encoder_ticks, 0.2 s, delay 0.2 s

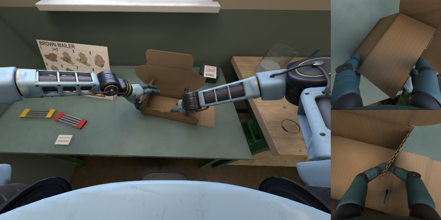R joints 94 28 -126 107 -131 56 7, 499 -102 20, 47 0 -88, 3 -100 1, 0, tips 22 -3 130, 19 9 131, -19 68 128, -19 -67 125. L joints 102 48 -123 112 -95 28 6, 497 89 106, 32 -51 -80, 42 -68 60, 111, tips 18 66 131, 19 -62 133, -19 -66 131, -19 66 131. Torso joints 698. Base. Head 0 57. Camera 120 2 585, 54 0 -84, 0 -100 0
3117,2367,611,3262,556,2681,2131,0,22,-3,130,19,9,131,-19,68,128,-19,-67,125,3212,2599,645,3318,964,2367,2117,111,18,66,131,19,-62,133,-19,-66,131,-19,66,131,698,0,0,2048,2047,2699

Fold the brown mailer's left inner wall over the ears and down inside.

3100,2371,603,3256,523,2659,2142,0,19,20,114,19,-30,100,-19,64,130,-19,-66,125,3203,2629,648,3332,962,2330,2100,97,18,65,131,19,-58,133,-19,-63,133,-19,65,131,697,0,0,2048,2048,2699
